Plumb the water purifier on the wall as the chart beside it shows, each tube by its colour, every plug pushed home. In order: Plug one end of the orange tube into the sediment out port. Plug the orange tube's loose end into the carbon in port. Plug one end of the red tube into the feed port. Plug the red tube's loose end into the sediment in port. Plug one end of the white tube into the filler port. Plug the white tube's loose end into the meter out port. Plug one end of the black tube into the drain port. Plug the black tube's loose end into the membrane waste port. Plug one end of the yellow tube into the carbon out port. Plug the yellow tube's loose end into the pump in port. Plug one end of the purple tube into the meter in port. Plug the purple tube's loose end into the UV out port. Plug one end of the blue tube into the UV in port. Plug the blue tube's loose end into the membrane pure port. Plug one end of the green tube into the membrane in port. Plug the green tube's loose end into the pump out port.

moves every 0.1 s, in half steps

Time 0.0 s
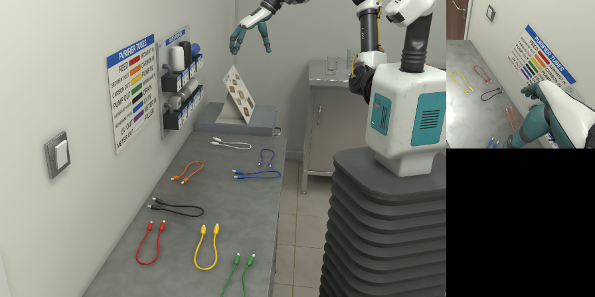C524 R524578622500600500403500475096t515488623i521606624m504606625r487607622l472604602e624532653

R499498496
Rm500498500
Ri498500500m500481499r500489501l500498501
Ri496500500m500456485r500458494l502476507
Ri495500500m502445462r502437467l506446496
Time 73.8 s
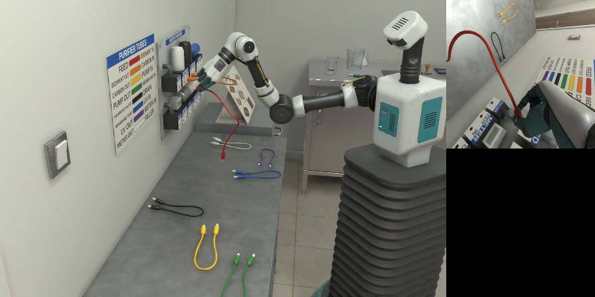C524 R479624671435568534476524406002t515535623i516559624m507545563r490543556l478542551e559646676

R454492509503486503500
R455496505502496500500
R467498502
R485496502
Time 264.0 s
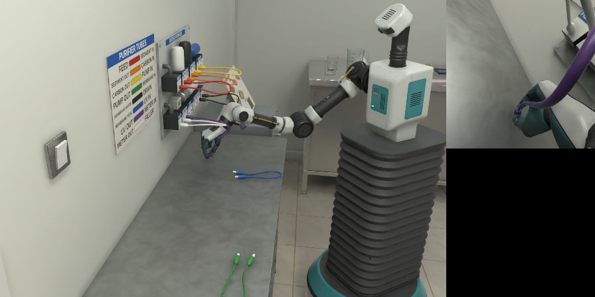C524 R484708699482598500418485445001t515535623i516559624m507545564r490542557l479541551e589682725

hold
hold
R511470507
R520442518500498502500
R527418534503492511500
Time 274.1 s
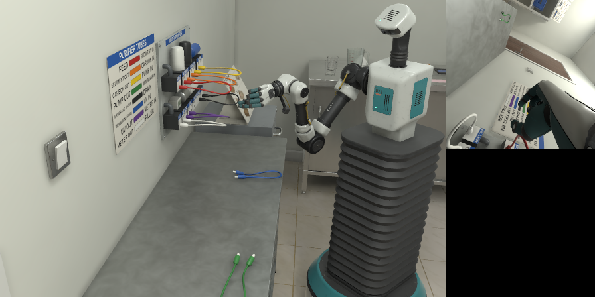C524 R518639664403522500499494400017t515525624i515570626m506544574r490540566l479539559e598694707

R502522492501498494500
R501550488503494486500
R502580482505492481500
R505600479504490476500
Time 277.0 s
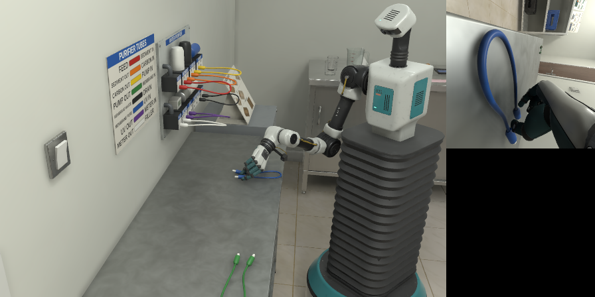C524 R521713657421560492511500401017t515525624i515570626m506544574r490540566l479539559e620705722

hold
hold
Ri500499500
Rt500507499i501491498m500500499r500500499
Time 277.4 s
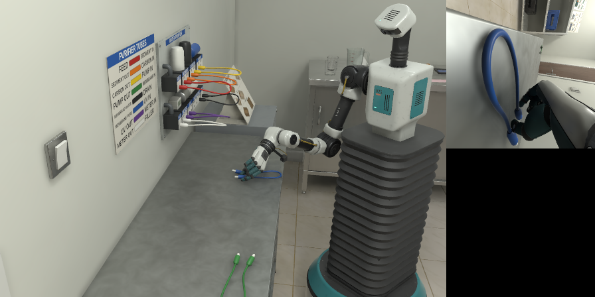C524 R521713657421560492511500401016t515525624i515569626m506544574r490540566l479539559e620705722

Rt502518495i503481494m500500497r500500497l500500498
Rt503527491i505472490l501500497
Rt502519493i503482493m500500497r500500497
Rt503528488i502473487m500500497r500500497l501501498
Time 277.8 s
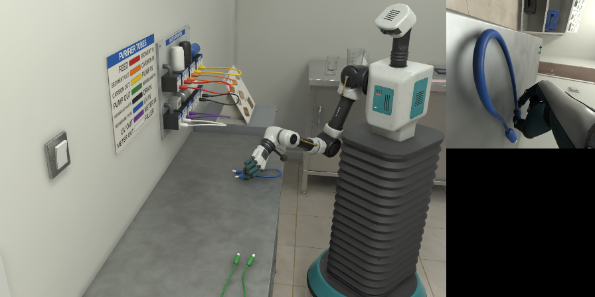C524 R521713657420560491511500401002t514534622i520558623m506544570r490540562l479539556e620705722

Rt505530485i501471484m500500497l501501498
Rt506529487i503472486m500500497r500500497l500500498
Rt508531485i505470484m500500497l500500498
Rt508530486i505471485m500500497r500501497l500500498
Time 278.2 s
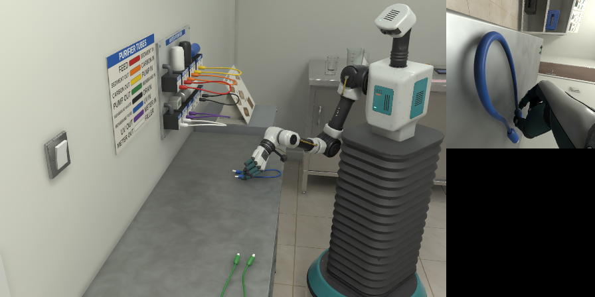C524 R521713657421560492511500401002t514534623i516558623m506544567r490540559l479540554e620705722

Rt508532484i506470484m500500497l500501498
hold
Rt507533484m500501498r500501498l500501499
hold
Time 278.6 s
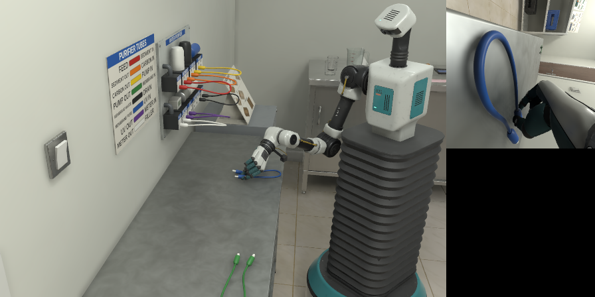C524 R521713657421560492511500401002t515534623i516558624m506544564r490541557l478541552e620705722

hold
Rr499501499l500501499
hold
hold
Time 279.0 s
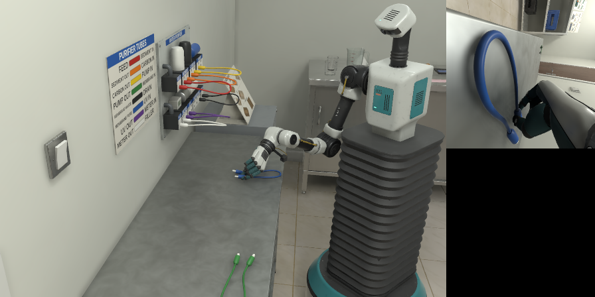C524 R521713657421560492511500401002t515534623i516558624m506545563r490542556l478542551e620705722

R500470498
R499440498498500500500
R500408500
R503392503500498500500
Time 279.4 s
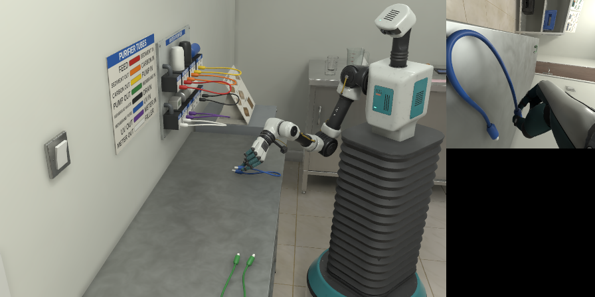C524 R521700657421560491511499401002t516534623i516558624m506545563r489542556l478542551e616704722

R507376506503496503500
R510366511505496503500
R516362517507496506500
R525366525509496506500
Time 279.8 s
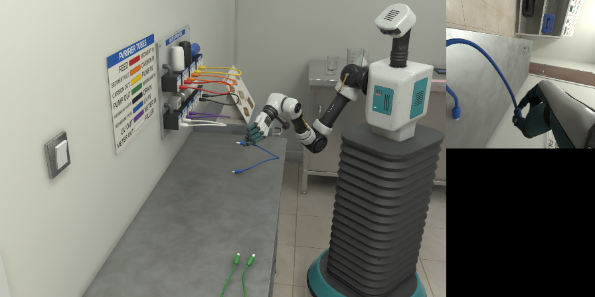C524 R523673660419558491514503401002t516534623i516558624m506545563r489542556l478542551e604699720

R528376542507502506500
R526396560503510503500
R517436564497518495500
R508478558490522489500
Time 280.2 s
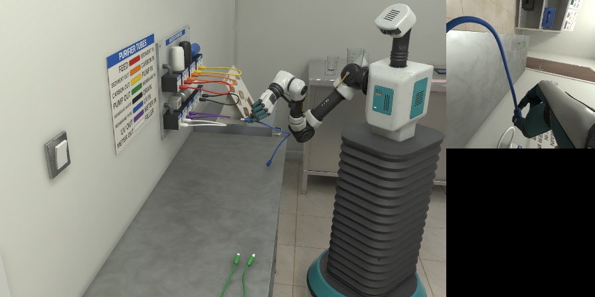C524 R527656672419558498505504400002t516534623i516558624m506545563r489542556l478542551e591689730

R504502542486520488500
R505508528486514488500
R507508514488508489500
R509506506492506492500
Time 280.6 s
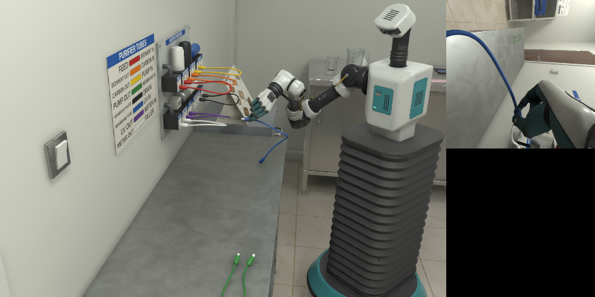C524 R528659678424565500496495400002t516534623i516558624m506545563r489542556l478542551e590681751

R506502501
hold
R503496497500500500500
hold
hold
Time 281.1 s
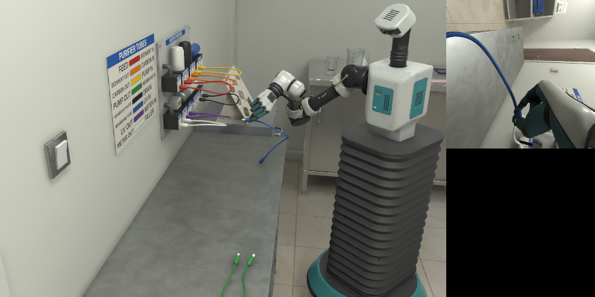C524 R528659678425566500495494400002t516534623i516558624m506545563r489542556l478542551e590680755

hold
hold
B501493491
Rt504533484i507470483r500501500 B501481475
R497498503 B502468458
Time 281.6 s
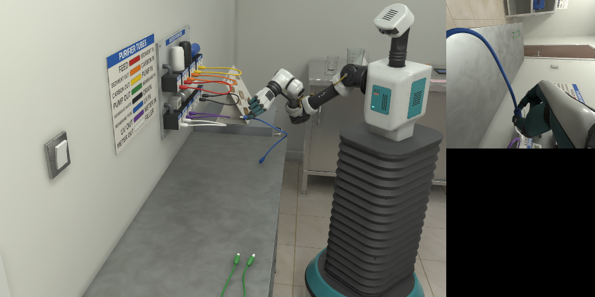C524 R525659687424565504490495401002t516534623i516558624m506545563r490543556l478542551e590679760

B502461447
B502459445
B502465454
B502477469
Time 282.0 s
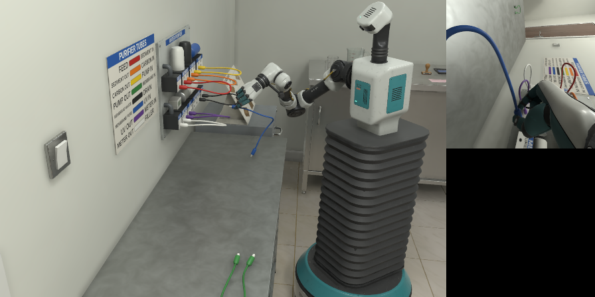C524 R515660724426566514476494403002t516534623i516558624m506545563r490543556l478542551e591679785

hold
hold
hold
hold
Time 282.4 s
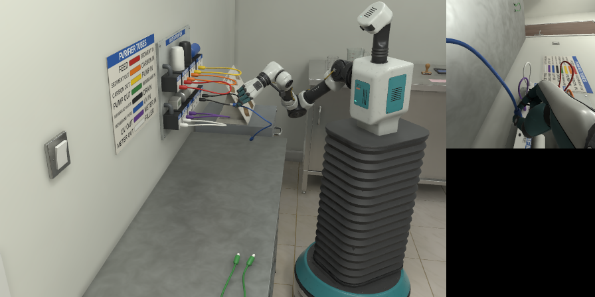C524 R516658724426565515475494403002t516534623i516558624m506545563r490543556l478542551e591680786

hold
hold
hold
hold
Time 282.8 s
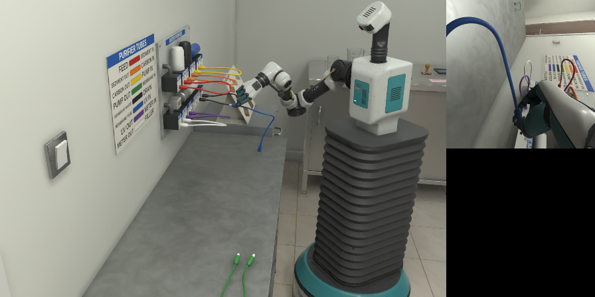C524 R515659725426566515475494403002t516534623i516558624m506545563r490543556l478542551e591679788

R503496495
hold
hold
R490506491494498500500
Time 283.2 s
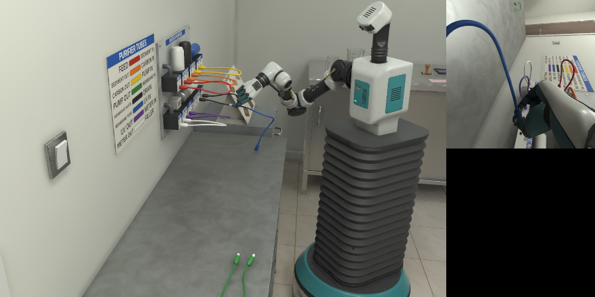C524 R515659725426566515475494403002t516534623i516558624m506545563r490543556l478542551e592679788

R479518486487496501500
R467530483479494503500
R459534481472494503500
R451534483466494504500
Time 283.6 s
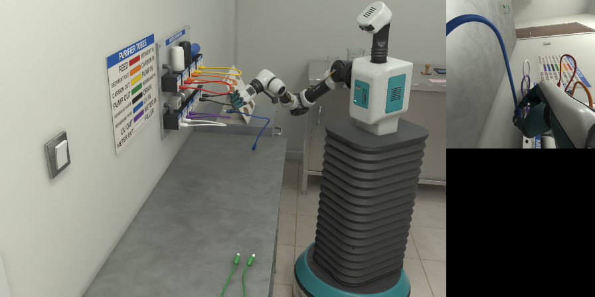C524 R508666721425566501479478405002t516534623i516558624m506545563r490543556l478542551e595679791

R442528485462494505500
R430496484461496507500
R416468481464496505500
R412462488476498504500
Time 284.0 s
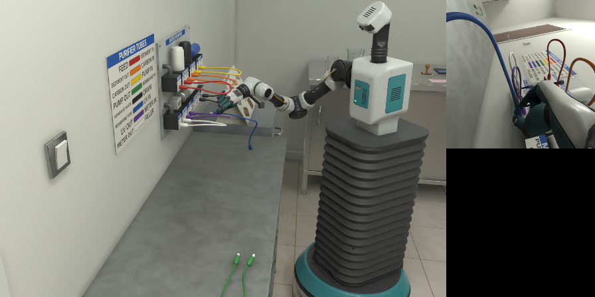C524 R492665717424562482483453413002t516534623i516558624m506545563r490543556l478542551e593682786

R414476499489498503500
R427486504495498503500
R445490505
R472492503
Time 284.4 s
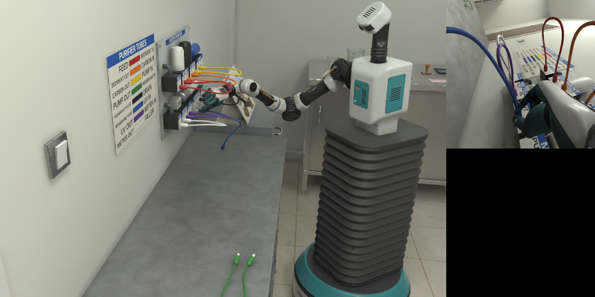C524 R477663718423561479484450415002t516534623i516558624m506545563r490543556l478542551e583680776

R492494500500500500500
hold
R504496499
hold
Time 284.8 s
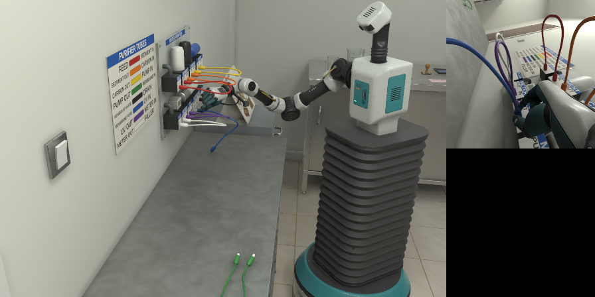C524 R477663718423561479484450415002t515534623i516558624m506545563r490543556l478542551e582680775

hold
hold
hold
hold
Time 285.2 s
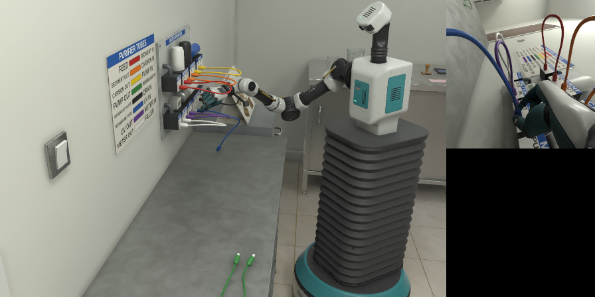C524 R477663718423561479484450415002t515534623i516558624m506545563r490543556l478542551e582680775

hold
hold
hold
hold
hold
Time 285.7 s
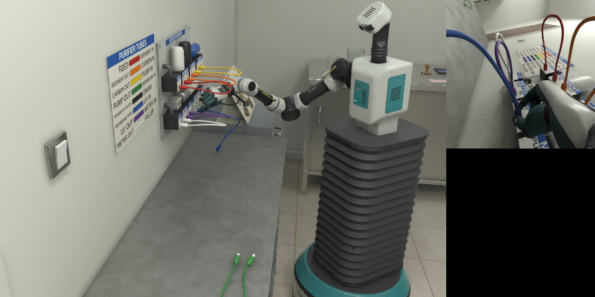C524 R477663718423561479484450415002t515534623i516558624m506545563r490543556l478542551e582680775

hold
hold
hold
R496496499
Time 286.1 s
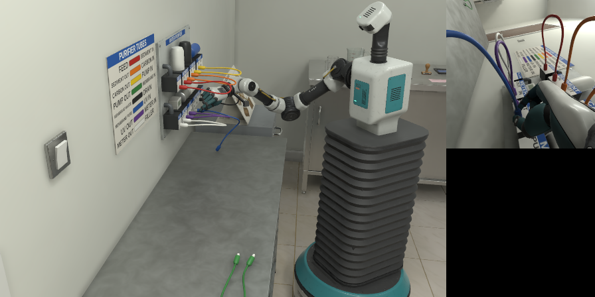C524 R477663718423561479484450415002t515534623i516558624m506545563r490543556l478542551e582680775

R490496499
R487496501
R489494501
R491494502
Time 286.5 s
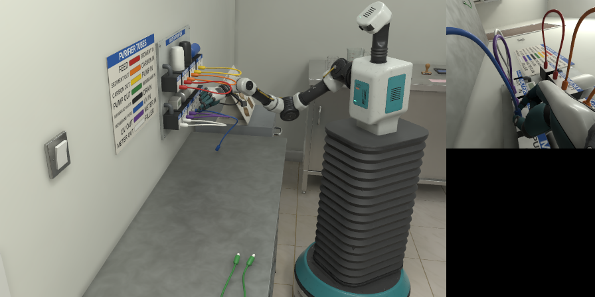C524 R474663718423561479484450415002t515534623i516558624m506545563r490543556l478542551e581679774

R494496500
R496496501501500502500
R496498501501498504500
R496498501500498506500
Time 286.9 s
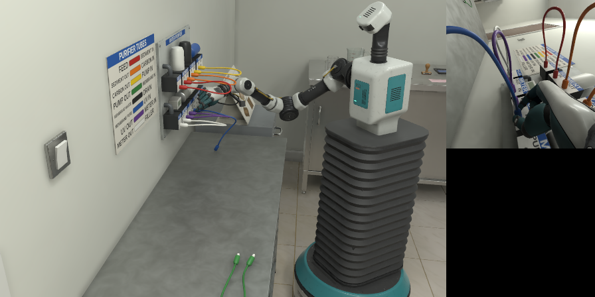C524 R473663719423560479485450415002t516534623i516558624m506545563r490543556l478542551e580679773

R495498503
R496498501t503532484i506469482
hold
hold
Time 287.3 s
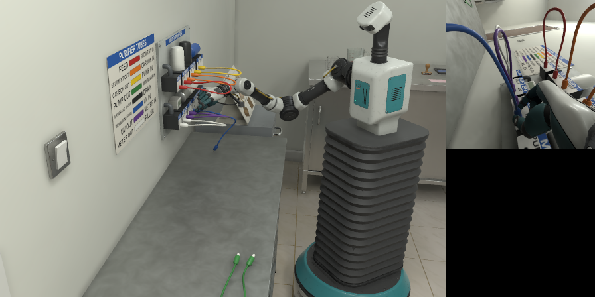C524 R472663719422559478486450414002t516534623i517558624m506545563r490543556l478542551e580679773

hold
hold
hold
R498496500
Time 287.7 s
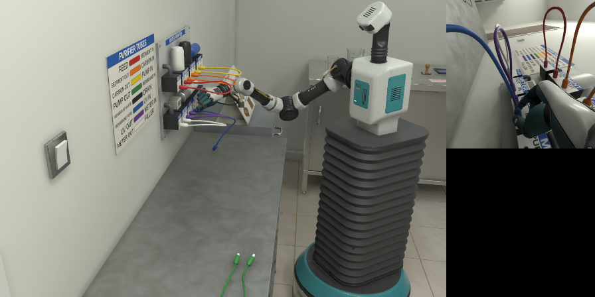C524 R472663719422559478486450414002t515534623i517558624m506545563r490543556l478542551e580679773

R494496500
R489496501
R487498503
R487498503
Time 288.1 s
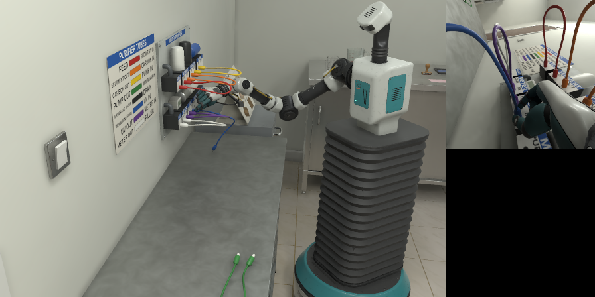C524 R471663719422559478486450415002t516534623i517558624m506545563r490543556l478542551e579678772

R485500502
R483500504
R483500504
hold
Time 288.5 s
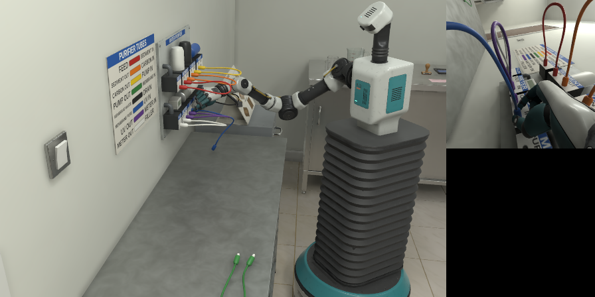C524 R470663719422559478487450415002t517534623i517558623m506545563r490543556l478542551e578678772

hold
R496500501
R500500498
R505500497
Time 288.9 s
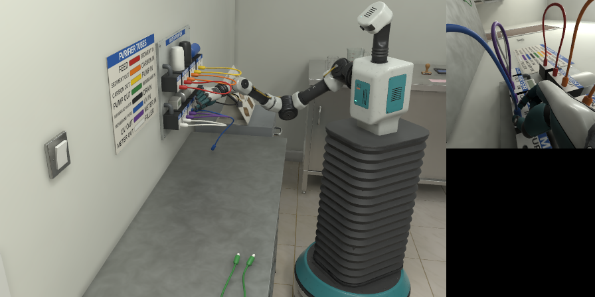C524 R470663719422558478487450414002t516534623i517558624m506545563r490543556l478542551e579678772

R509498496
hold
hold
R507496498
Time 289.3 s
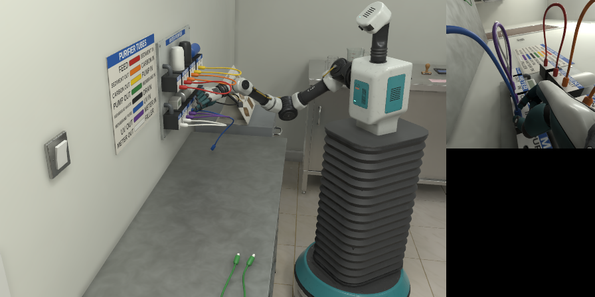C524 R470663719422558478486450415002t515534623i517558624m506545563r490543556l478542551e579678772

hold
Rt503525490i504476488
R502496499t501509497i501491497
R500496500t500499500i500501500
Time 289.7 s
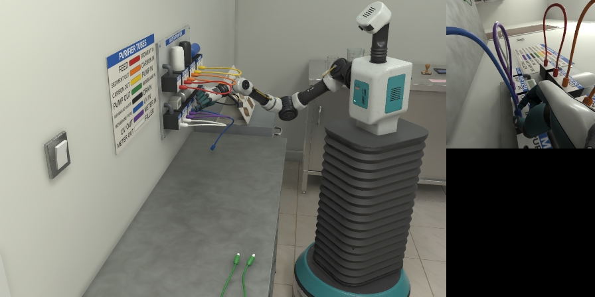C524 R470663719422559478486450414003t514533623i516558624m506545563r490543556l478542551e579678772

R498496500t501497500i501503500
Rt500496500i500505500
Rt500492501i499508501m500500502r500498504l501498503
R506494501i499507501m500498507r500499503l501497504
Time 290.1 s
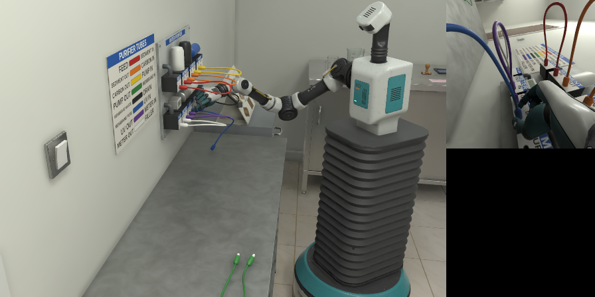C524 R470663719422559478486450414011t515528623i516564624m506545564r490542557l478542552e579678772

R528482513500502500500t500496501i499504501m500499509r500498507l500499503
R551474527500504500500r500500504l500499502
R571480539500504500500m500501504r500500504l500500502
R571494539499506496500r500500502
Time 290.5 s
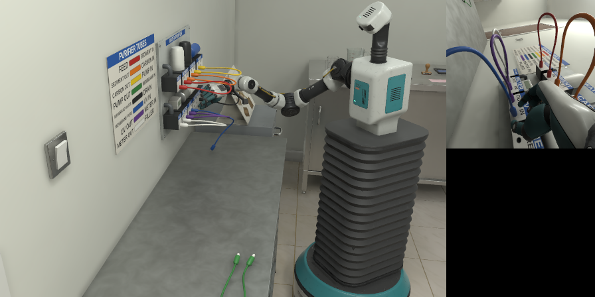C524 R478660725421559480484450415017t515524624i516569625m506544572r490541563l478540556e585676785

R537508534499514487500m500500502r500500502l501500502
R493516527497520479500r500500502
R468516519498522475500i499500500l500500502
R468512511499518479500r500499501l500500502
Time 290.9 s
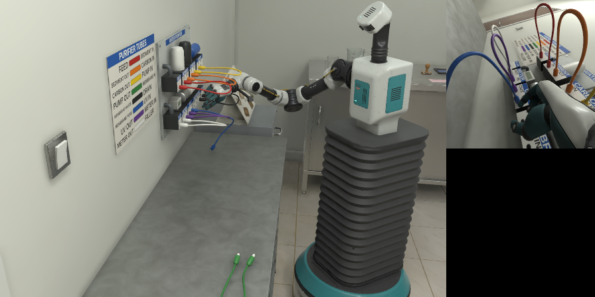C524 R480663731428568488468452418017t515524624i515569625m506543574r490541565l479539558e586674788

R484506504499510489500
R498500501499504496500
hold
hold
